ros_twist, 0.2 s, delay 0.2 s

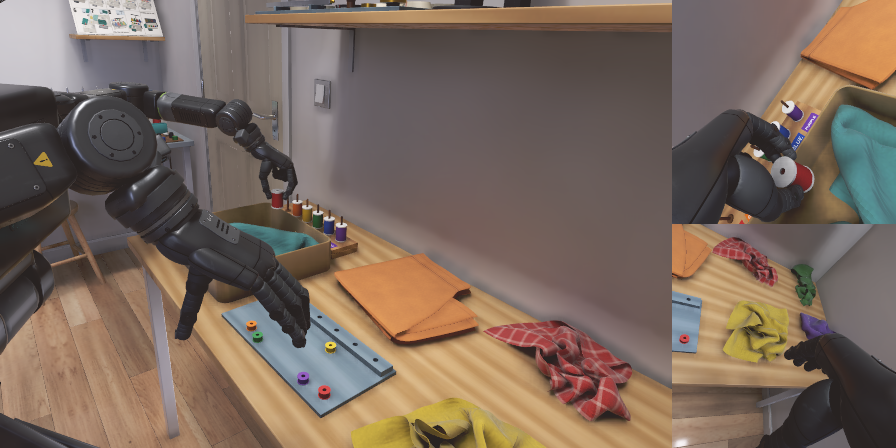R 420 -326 271, 0 0 -100, 100 0 0, 96, tips 15 -12 123, 21 106 124, 4 106 125, -13 107 122, -28 104 102. L 473 406 169, 0 0 -100, -100 -4 0, 25, tips 15 -24 124, 24 -64 125, 6 -64 126, -10 -42 59, -21 -40 54. Base. Camera 456 -741 559, 14 91 -38, 99 -14 3

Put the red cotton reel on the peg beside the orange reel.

right_twist: {linear: {x: 0.000, y: 0.002, z: 0.001}, angular: {x: 0.00, y: 0.00, z: 0.00}}
right_gripper: {position: 0.096}
right_thumb: {thumb_x: 0.000, thumb_y: 0.000, thumb_z: 0.000}
right_index: {index_x: 0.000, index_y: 0.000, index_z: 0.000}
right_middle: {middle_x: 0.000, middle_y: 0.000, middle_z: 0.000}
right_ring: {ring_x: 0.000, ring_y: 0.000, ring_z: 0.000}
right_little: {little_x: 0.000, little_y: 0.000, little_z: 0.000}
left_twist: {linear: {x: 0.033, y: 0.221, z: 0.021}, angular: {x: 0.00, y: -0.02, z: 0.03}}
left_gripper: {position: 0.010}
left_thumb: {thumb_x: 0.000, thumb_y: 0.000, thumb_z: 0.000}
left_index: {index_x: 0.000, index_y: 0.000, index_z: 0.000}
left_middle: {middle_x: 0.000, middle_y: 0.000, middle_z: 0.000}
left_ring: {ring_x: 0.000, ring_y: 0.000, ring_z: 0.000}
left_little: {little_x: 0.000, little_y: 0.000, little_z: 0.000}
cmd_vel: {linear: {x: 0.000, y: 0.000}, angular: {z: 0.00}}
